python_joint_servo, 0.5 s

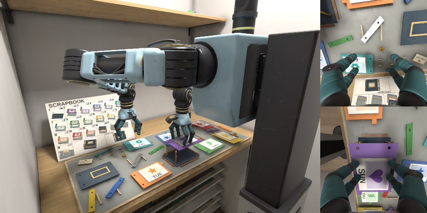R joints 98 8 -123 115 -96 58 -75, 304 2 109, 0 0 -100, 100 2 0, 61, tips 19 -38 131, 19 39 131, -19 38 131, -19 -39 131. L joints 92 45 -113 99 -93 68 140, 472 197 129, 0 0 -100, 9 100 0, 72, tips 19 44 131, 19 -44 131, -19 -44 131, -19 44 131. Torso joints 762. Base. Camera -256 520 501, 78 -55 -29, -58 -81 -1
right.servo_j([1.718, 0.144, -2.145, 2.003, -1.672, 1.011, -1.313])
right.gripper.move(0.061)
right.move_thumb(0.019, -0.038, 0.131)
right.move_index(0.019, 0.039, 0.131)
right.move_middle(-0.019, 0.038, 0.131)
right.move_ring(-0.019, -0.039, 0.131)
left.servo_j([1.599, 0.781, -1.971, 1.732, -1.616, 1.191, 2.442])
left.gripper.move(0.072)
left.move_thumb(0.019, 0.044, 0.131)
left.move_index(0.019, -0.044, 0.131)
left.move_middle(-0.019, -0.044, 0.131)
left.move_ring(-0.019, 0.044, 0.131)
torso.move(0.762)
base.move(0.000, 0.000, 0.000)

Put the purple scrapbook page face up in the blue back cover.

right.servo_j([1.697, 0.111, -2.144, 1.963, -1.680, 1.007, -1.302])
right.gripper.move(0.046)
right.move_thumb(0.019, -0.012, 0.125)
right.move_index(0.019, -0.001, 0.119)
right.move_middle(-0.019, -0.001, 0.119)
right.move_ring(-0.019, 0.001, 0.119)
left.gripper.move(0.073)
left.move_index(0.019, -0.045, 0.131)
left.move_middle(-0.019, -0.045, 0.131)
left.move_ring(-0.019, 0.045, 0.131)
